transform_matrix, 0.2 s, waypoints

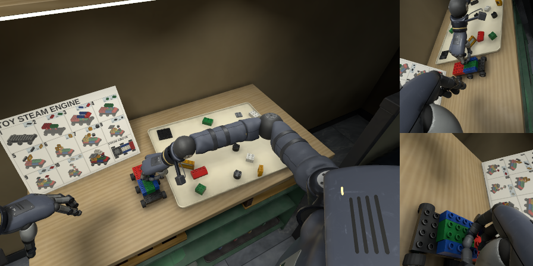R 596 -193 55, 17 -10 -98, 81 58 8, 0, tips 16 37 107, 20 50 108, 7 45 63, -10 43 56, -22 42 51. L 614 131 254, 0 0 -100, 8 100 0, 96, tips 15 12 123, 21 -106 124, 4 -106 125, -13 -107 122, -28 -104 102. Base. Camera 216 192 818, 32 -63 -71, -89 -46 2
right matrix: -0.560 0.812 0.167 0.596 0.809 0.579 -0.101 -0.193 -0.179 0.078 -0.981 0.055; gripper: 0.000; thumb: 0.016 0.037 0.107; index: 0.020 0.050 0.108; middle: 0.007 0.045 0.063; ring: -0.010 0.043 0.056; little: -0.022 0.042 0.051
left matrix: -0.997 0.081 -0.001 0.614 0.081 0.997 -0.003 0.131 0.001 -0.003 -1.000 0.254; gripper: 0.096; thumb: 0.015 0.012 0.123; index: 0.021 -0.106 0.124; middle: 0.004 -0.106 0.125; ring: -0.013 -0.107 0.122; little: -0.028 -0.104 0.102
base: 0.000 0.000 0.000

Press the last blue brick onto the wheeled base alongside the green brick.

right matrix: -0.560 0.812 0.167 0.596 0.809 0.579 -0.101 -0.193 -0.179 0.079 -0.981 0.052; thumb: 0.020 0.045 0.102; index: 0.020 0.045 0.105; middle: 0.007 0.044 0.064; ring: -0.010 0.043 0.055; little: -0.021 0.041 0.052
